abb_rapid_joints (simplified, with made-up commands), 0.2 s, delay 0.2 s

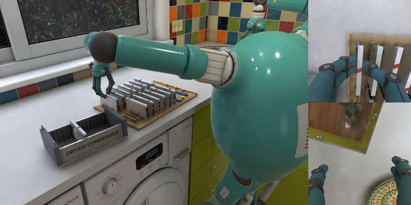R joints 72 105 -36 125 -63 99 -166, 311 -348 201, 1 1 -100, 84 54 1, 126, tips 0 -75 146, 12 74 147, -12 74 147. L joints 95 92 -88 93 -76 81 -54, 453 447 83, 0 0 -100, 28 -96 0, 7, tips 0 12 146, 12 -12 147, -12 -11 147. Torso joints 476. Base. Camera -514 767 525, 77 -46 -45, -52 -85 -3
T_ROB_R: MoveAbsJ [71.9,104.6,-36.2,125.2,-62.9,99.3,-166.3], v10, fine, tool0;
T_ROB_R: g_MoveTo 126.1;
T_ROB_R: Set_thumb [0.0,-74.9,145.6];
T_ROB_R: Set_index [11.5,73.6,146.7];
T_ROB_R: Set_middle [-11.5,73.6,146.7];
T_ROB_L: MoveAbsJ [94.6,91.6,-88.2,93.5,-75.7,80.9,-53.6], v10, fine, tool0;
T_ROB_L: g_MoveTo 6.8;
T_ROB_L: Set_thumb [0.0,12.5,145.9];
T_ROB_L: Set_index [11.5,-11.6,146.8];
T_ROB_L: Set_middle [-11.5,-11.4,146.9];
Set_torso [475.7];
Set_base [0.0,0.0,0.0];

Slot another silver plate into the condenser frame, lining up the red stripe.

T_ROB_L: MoveAbsJ [94.9,91.7,-88.0,93.4,-75.6,81.4,-53.7], v20, fine, tool0;
T_ROB_L: g_MoveTo 0.0;
T_ROB_L: Set_thumb [0.0,-1.6,139.9];
T_ROB_L: Set_index [11.5,-0.6,142.8];
T_ROB_L: Set_middle [-11.5,-0.4,142.9];
